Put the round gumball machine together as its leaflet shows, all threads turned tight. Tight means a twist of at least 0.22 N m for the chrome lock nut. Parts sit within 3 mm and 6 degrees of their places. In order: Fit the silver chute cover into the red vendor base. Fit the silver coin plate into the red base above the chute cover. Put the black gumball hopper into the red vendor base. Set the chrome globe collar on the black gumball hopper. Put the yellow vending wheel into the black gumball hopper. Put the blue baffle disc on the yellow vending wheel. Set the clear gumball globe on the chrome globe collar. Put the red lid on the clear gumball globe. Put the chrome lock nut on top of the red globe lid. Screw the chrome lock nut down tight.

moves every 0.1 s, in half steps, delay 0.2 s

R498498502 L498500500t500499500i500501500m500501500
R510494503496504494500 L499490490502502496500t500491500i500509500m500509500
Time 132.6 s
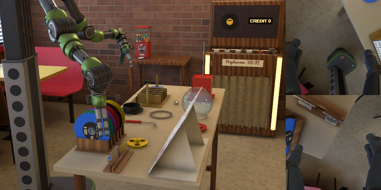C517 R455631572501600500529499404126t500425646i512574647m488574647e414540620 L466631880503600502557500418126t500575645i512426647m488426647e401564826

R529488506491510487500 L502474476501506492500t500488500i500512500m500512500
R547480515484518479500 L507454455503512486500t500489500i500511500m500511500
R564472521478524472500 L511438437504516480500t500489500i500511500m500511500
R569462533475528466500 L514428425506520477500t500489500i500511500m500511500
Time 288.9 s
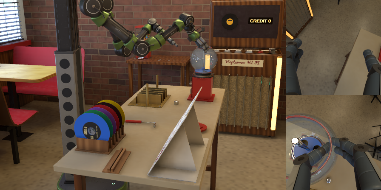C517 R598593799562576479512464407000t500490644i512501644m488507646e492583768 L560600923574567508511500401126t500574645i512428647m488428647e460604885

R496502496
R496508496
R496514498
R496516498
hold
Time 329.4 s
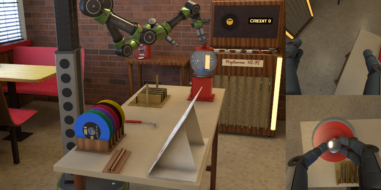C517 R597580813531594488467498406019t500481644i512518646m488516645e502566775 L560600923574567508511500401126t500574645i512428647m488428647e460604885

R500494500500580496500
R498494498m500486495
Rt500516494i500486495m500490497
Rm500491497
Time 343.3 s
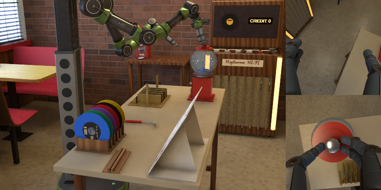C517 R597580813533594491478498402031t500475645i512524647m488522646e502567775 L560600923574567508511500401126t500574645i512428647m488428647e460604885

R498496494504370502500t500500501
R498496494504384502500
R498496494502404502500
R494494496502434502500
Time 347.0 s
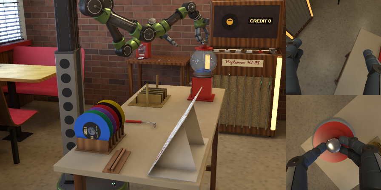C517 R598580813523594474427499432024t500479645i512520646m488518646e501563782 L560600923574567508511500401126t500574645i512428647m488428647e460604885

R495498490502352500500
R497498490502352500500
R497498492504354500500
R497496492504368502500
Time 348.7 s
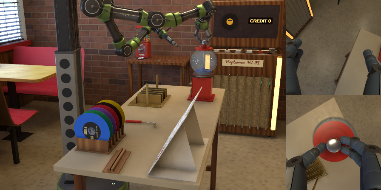C517 R597580812521594526577500437025t500478645i512521647m488520647e515541766 L560600923574567508511500401126t500574645i512428647m488428647e460604885

R494498500500560500500t500516494i500487496m500488496
R492498503500588500500t500525489i500481493m500481493
R492498503502610500500i500482493m500481493
R492498505502628500500
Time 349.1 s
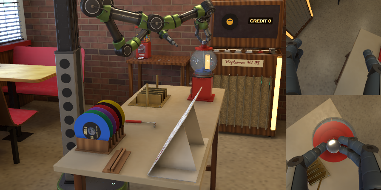C517 R598580812525594523568500427021t500480645i512518646m488518646e513548767 L560600923574567508511500401126t500574645i512428647m488428647e460604885

R494496504502638498500
R496496506502644498500
R496496506502646498500
R498496506502648498500
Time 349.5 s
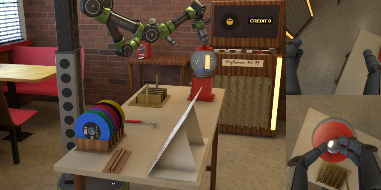C517 R597580813533594503513499401019t500481644i512517646m488517646e506563770 L560600923574567508511500401126t500574645i512428647m488428647e460604885

R500496504502648496500
R502496504502634496500
R500496502500594494500
hold
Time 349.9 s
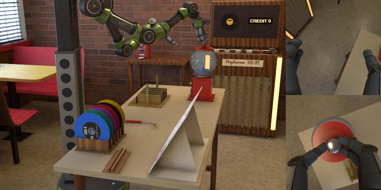C517 R598580813525594479439498421019t500481644i512517646m488516646e501565779 L560600923574567508511500401126t500574645i512428647m488428647e460604885

R498494498
R498494498500508498500
hold
hold
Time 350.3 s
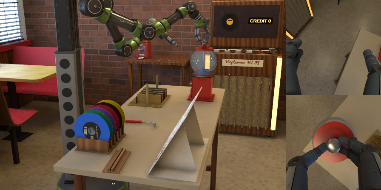C517 R598580813516594470413500451019t500481644i512517646m488516646e502560784 L560600923574567508511500401126t500574645i512428647m488428647e460604885

hold
R496496496t500515495i500488496m500489496
R496496496500492500500t500504499i500497499m500497499
R494496496500456500500t500499500i500501500m500501500
R492498495500414500500t500498500i500502500m500502500
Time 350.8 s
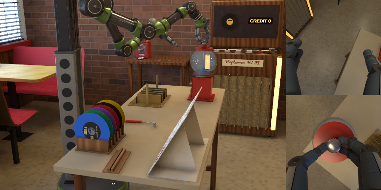C517 R598580813516594470412500452019t500481644i512518646m488516646e502560785 L560600923574567508511500401126t500574645i512428647m488428647e460604885

R491498493500380500500t500497500i500503500m500503500
R491500491502364500500m500503500
R493498490502356500500
R495498490502354500500
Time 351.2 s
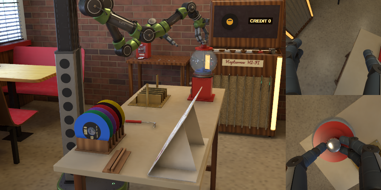C517 R597580813525594476433499426025t500478645i512520647m488519646e501565780 L560600923574567508511500401126t500574645i512428647m488428647e460604885

R495498492502352500500
R497498492504354500500
R497496492504366502500
R497496492504380502500i500502500m500502500
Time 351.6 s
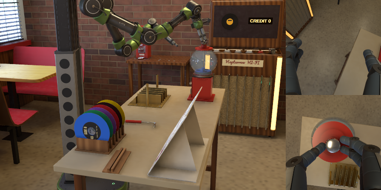C517 R597580813534594499503498400028t500476645i512522647m488521646e505565771 L560600923574567508511500401126t500574645i512428647m488428647e460604885

R497496492504398502500t500499500m500503500
R494496494504428502500
hold
hold
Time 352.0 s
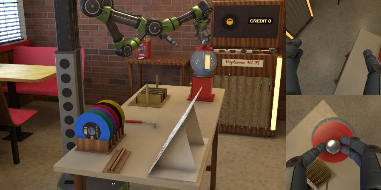C517 R598580812526594521565499424029t500476645i512523647m488522646e513550767 L560600923574567508511500401126t500574645i512428647m488428647e460604885

R494496498500494500500
hold
R496498498
Rt500499501
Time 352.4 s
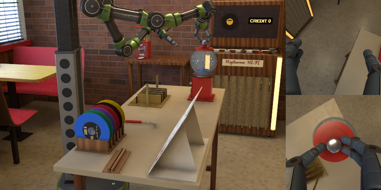C517 R597580812522594527577500436031t500476645i512524647m488524647e515542766 L560600923574567508511500401126t500574645i512428647m488428647e460604885

Rt500503501i500495500m500496500
Rt500510500i500494500m500489500
Rt500508500
R496498496500502500500t500506500i500494500m500495500
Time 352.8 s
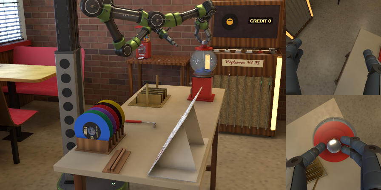C517 R597580812521594526577500437029t500477646i512522647m488522647e515541766 L560600923574567508511500401126t500574645i512428647m488428647e460604885

R496498496500506500500t500505498i500495498m500497498
R496500498500532500500t500515493i500488495m500490495
R494500500500560500500t500523488i500482492m500483492
R492498503500588498500t500525488i500481493m500482493
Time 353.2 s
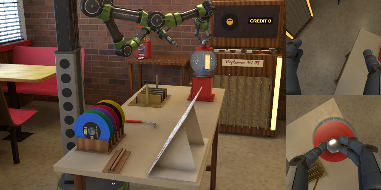C517 R597580812522594526576500435022t500480646i512519647m488518647e515541766 L560600923574567508511500401126t500574645i512428647m488428647e460604885

R492496503500612498500i500482493
R494496502502630498500
R496496504502640498500
R496496504504644498500
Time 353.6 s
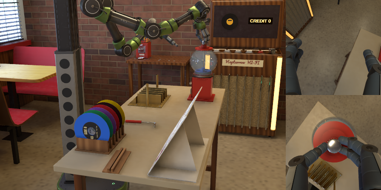C517 R597580813531594512539499408019t500482645i512518646m488517646e510557768 L560600923574567508511500401126t500574645i512428647m488428647e460604885

R498496504502646498500
R500496504502646498500
R500496502502646498500
R500496502500634496500
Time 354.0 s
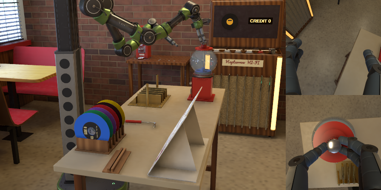C517 R598580813531594487465499406019t500482645i512518646m488516646e503567774 L560600923574567508511500401126t500574645i512428647m488428647e460604885

R500494500500594496500
hold
R496494498500522496500
hold
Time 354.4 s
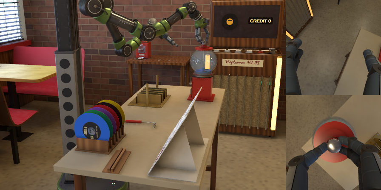C517 R598580813517594471415499447019t500482645i512518646m488517646e502561783 L560600923574567508511500401126t500574645i512428647m488428647e460604885

hold
hold
hold
R496496496t500516494i500488496m500489496
R496496496500492500500t500504499i500497499m500497499
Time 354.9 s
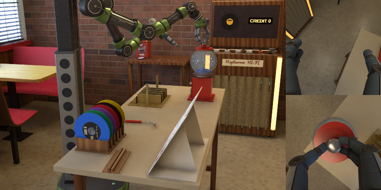C517 R598580813517594470412500452019t500482645i512518646m488517646e501560784 L560600923574567508511500401126t500574645i512428647m488428647e460604885

R494496496500456500500t500499500i500501500m500501500
R492498495500414500500t500498500i500502500m500502500
R489498493500380500500t500497500i500503500m500504500
R491500491500364500500t500497500i500503500m500504500
R493498490500356500500t500498499
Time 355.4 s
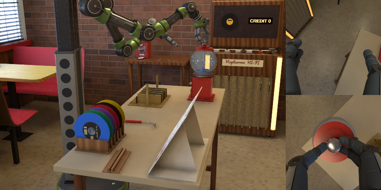C517 R598580814521594473422500438023t500479645i512520647m488518646e501563782 L560600923574567508511500401126t500574645i512428647m488428647e460604885

R495498492502354500500t500498499
R495498492502352500500t500499499
R497498492504354500500m500501500
R497496492504366502500t500500501i500501500m500502501
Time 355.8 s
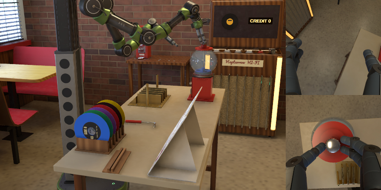C517 R597580813533594493484498401029t500476645i512523647m488521646e503567773 L560600923574567508511500401126t500574645i512428647m488428647e460604885

R497496492504382502500t500500501
R497496492504398502500
R496496494502428502500m500501500
R494494496502458502500
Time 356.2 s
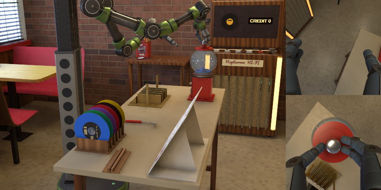C517 R598580812529594517554499416031t500475645i512524647m488523647e511555767 L560600923574567508511500401126t500574645i512428647m488428647e460604885

hold
hold
R494498496
hold
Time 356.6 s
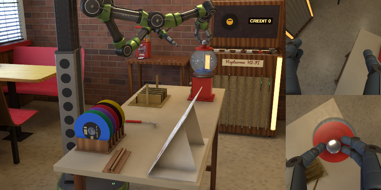C517 R597580812522594526577500436032t500475645i512524647m488524647e515541767 L560600923574567508511500401126t500574645i512428647m488428647e460604885

hold
Rt500504500i500495500m500495500
R496498498500502498500t500511500i500494500m500489500
Rt500510500i500494500m500495500
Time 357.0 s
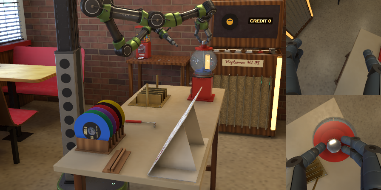C517 R597580812521594526577500437032t500475645i512524647m488524647e515541766 L560600923574567508511500401126t500574645i512428647m488428647e460604885

R496498498500508500500t500502500i500494500m500494500
R496498498500532500500t500505498i500495498m500495498
R494500500500560500500t500514493i500488495m500487495
R492500503500588500500t500523490i500484493m500483493
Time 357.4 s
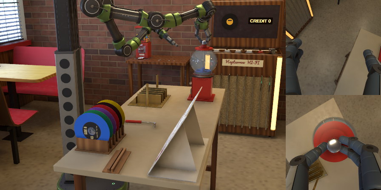C517 R597580812522594526577500436022t500481646i512520648m488519648e515542767 L560600923574567508511500401126t500574645i512428647m488428647e460604885

R492498503502612498500t500522490i500484494
R494496504502628498500t500518492i500487495m500487495
R494496504502638498500t500518492i500486495m500486495
R496496504502644498500
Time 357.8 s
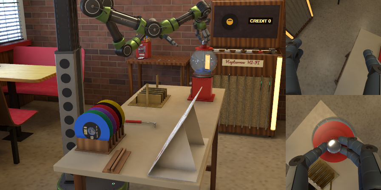C517 R597580813530594515547499412019t500482645i512518646m488517646e510557768 L560600923574567508511500401126t500574645i512428647m488428647e460604885

R498496504502646498500t500521491i500484494m500484494
R500496504502646498500t500523489i500482493m500482493
R500496502502646496500
R500494502502634496500
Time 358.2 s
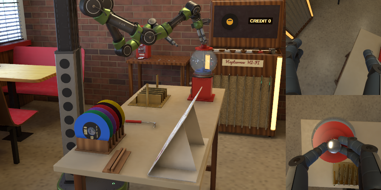C517 R598580813532594490474498403018t500482645i512518647m488517646e503567774 L560600923574567508511500401126t500574645i512428647m488428647e460604885

R500494500500594496500
R498494498500554496500
hold
hold
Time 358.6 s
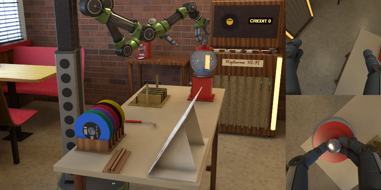C517 R598580813518594472417499444018t500482645i512518647m488516646e502562783 L560600923574567508511500401126t500574645i512428647m488428647e460604885

hold
hold
Rt500515494i500488496m500488496
R496496496500492500500t500504499i500497499m500497499
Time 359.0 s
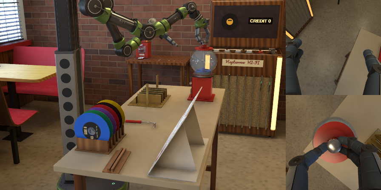C517 R598580813516594470412500452018t500482645i512517647m488516646e502560784 L560600923574567508511500401126t500574645i512428647m488428647e460604885

R494496496500456500500t500499500i500501500m500501500
R492496495500414500500t500498500i500502500m500502500
R491498493500380500500t500497500i500503500m500504500
R491498491500362498500t500497500i500504500m500504500
R491500493502356500500t500498499
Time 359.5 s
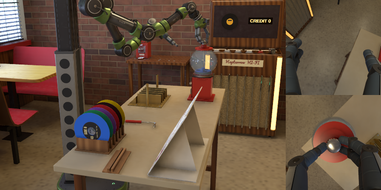C517 R598580813520594473422499438023t500479645i512520647m488518646e501563782 L560600923574567508511500401126t500574645i512428647m488428647e460604885

R493498492502354500500m500502500
R495498492504352500500
R497498492504354500500m500502500
R497496492504366502500t500500501
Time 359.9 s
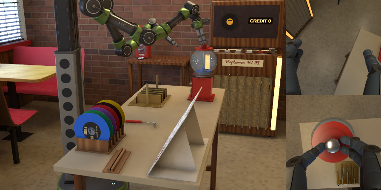C517 R597580813533594493483498401029t500476645i512523647m488522647e503567773 L560600923574567508511500401126t500574645i512428647m488428647e460604885

R497496492504380502500
R498496494502398502500t500499501
R494496496502428502500
hold
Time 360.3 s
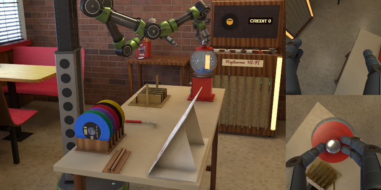C517 R598580812529594517553499416031t500476645i512523647m488523647e511555767 L560600923574567508511500401126t500574645i512428647m488428647e460604885

R492496497502482500500
hold
hold
hold
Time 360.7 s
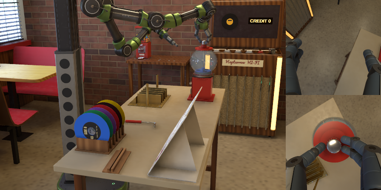C517 R597580812522594526577500436031t500475646i512523647m488524647e515542767 L560600923574567508511500401126t500574645i512428647m488428647e460604885

Rt500504500i500495500m500496500
R496498498500502500500t500511500i500494500m500490500
Rt500508500i500494500m500490500
R496498498500508500500t500501500i500494500m500495500
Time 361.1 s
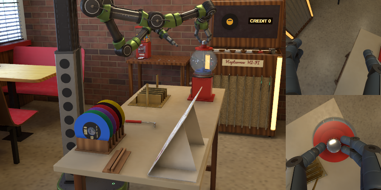C517 R597580812522594526577500437028t500477646i512522647m488522647e515542766 L560600923574567508511500401126t500574645i512428647m488428647e460604885

R496498498500532500500t500506497i500494498m500496498
R494500500500560500500t500516493i500488495m500489495
R492500503500588500500t500525489i500483493m500483493
R492498503500612500500t500526488i500482492m500481492
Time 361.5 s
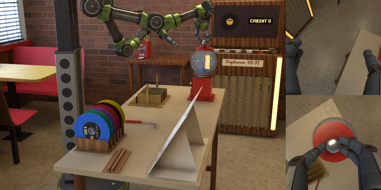C517 R598580812524594524572500430022t500480646i512518647m488518647e515544766 L560600923574567508511500401126t500574645i512428647m488428647e460604885

R494496504502628500500t500524489
R494496504502638498500
R496496504502644498500
R498496504502646498500
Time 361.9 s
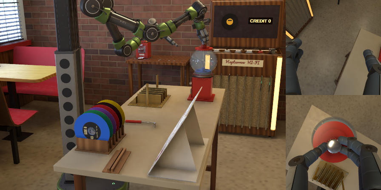C517 R597580813533594506522499402019t500482645i512517647m488518646e508561769 L560600923574567508511500401126t500574645i512428647m488428647e460604885

R498496504502646496500
R500496502502646496500
R500494502500634496500
R500494500500596496500
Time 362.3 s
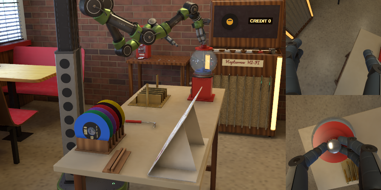C517 R598581813527594482447499415019t500481645i512517646m488518646e502566776 L560600923574567508511500401126t500574645i512428647m488428647e460604885

hold
hold
hold
hold
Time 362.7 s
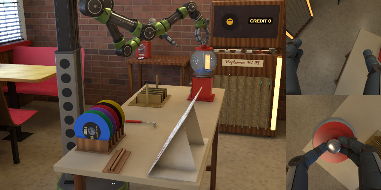C517 R598580813516594471413500451019t500482645i512517646m488518646e502561784 L560600923574567508511500401126t500574645i512428647m488428647e460604885

hold
Rt500516494i500488496m500487496
R496496498500492498500t500504499i500497499m500497499
R494496496500456500500t500499500i500501500m500501500
R492498495500416500500t500498500i500502500m500502500
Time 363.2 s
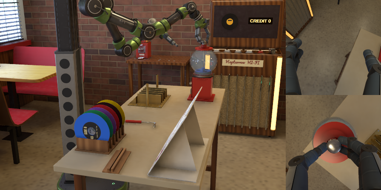C517 R598580813516594470412500452020t500481645i512517647m488518646e502560784 L560600923574567508511500401126t500574645i512428647m488428647e460604885

R489498493500382500500t500497500i500503500m500503500
R491498491500364500500t500497500i500503500m500504500
R491498493502356500500
R495498492502352500500t500499499
